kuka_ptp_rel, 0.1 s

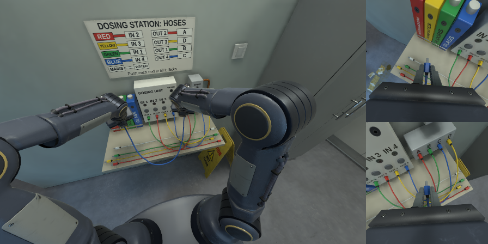R joints -50 27 -37 99 -33 44 59, 533 -154 243, 47 -21 -86, -40 -92 0, 15. L joints -31 23 -16 99 -44 48 63, 538 178 240, 46 20 -86, 40 -92 0, 16. Torso joints 493. Base. Camera 49 -19 707, 66 -17 -73, -25 -97 0

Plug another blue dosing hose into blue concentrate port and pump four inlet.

R: PTP_REL {A1 3.15, A2 1.98, A3 2.55, A4 -2.65, A5 1.53, A6 -1.43, A7 -5.03}
R: GRIP(0.0)
L: PTP_REL {A1 2.53, A2 2.02, A3 1.64, A4 -2.26, A5 1.47, A6 -2.21, A7 -5.59}
L: GRIP(0.0)
